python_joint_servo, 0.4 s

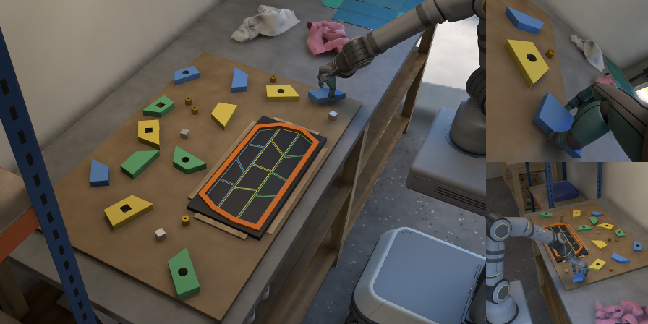R joints -39 11 -19 121 -48 40 98, 462 60 883, 0 0 -100, 75 -67 0, 24, tips 13 14 104, 13 63 105, 5 37 59. Torso joints 480. Base. Camera 57 1261 1798, 35 -63 -69, -87 -49 1
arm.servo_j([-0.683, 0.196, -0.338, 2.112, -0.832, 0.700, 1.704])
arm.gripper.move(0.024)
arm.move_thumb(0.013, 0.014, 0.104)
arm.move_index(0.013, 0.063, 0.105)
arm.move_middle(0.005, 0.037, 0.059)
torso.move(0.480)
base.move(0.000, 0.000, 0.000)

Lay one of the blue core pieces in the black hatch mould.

arm.servo_j([-0.688, 0.122, -0.303, 2.028, -0.754, 0.805, 1.547])
arm.gripper.move(0.009)
arm.move_thumb(0.013, 0.025, 0.103)
arm.move_index(0.014, 0.052, 0.103)
arm.move_middle(0.005, 0.037, 0.055)
base.move(0.000, 0.000, -0.001)
